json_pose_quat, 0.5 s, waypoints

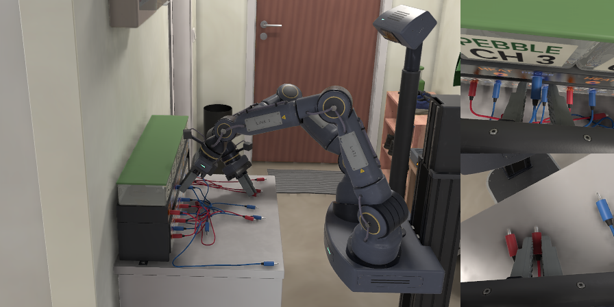R 425 -150 16, -52 26 -81, 44 90 0, 11. L 633 90 140, 57 0 -82, 0 -100 0, 26. Base. Camera 471 1699 858, 1 -93 -36, -100 -2 1
{"right": {"position": [0.425, -0.150, 0.016], "rotation": [0.298, -0.213, -0.928, -0.069], "gripper": 0.011}, "left": {"position": [0.633, 0.090, 0.140], "rotation": [0.001, 0.954, -0.001, 0.301], "gripper": 0.026}, "base": [0.000, 0.000, 0.000]}

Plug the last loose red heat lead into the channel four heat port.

{"right": {"position": [0.435, -0.143, 0.049], "rotation": [0.287, -0.311, -0.901, -0.098], "gripper": 0.000}, "left": {"position": [0.605, 0.104, 0.167], "rotation": [0.009, 0.951, -0.038, 0.308]}}
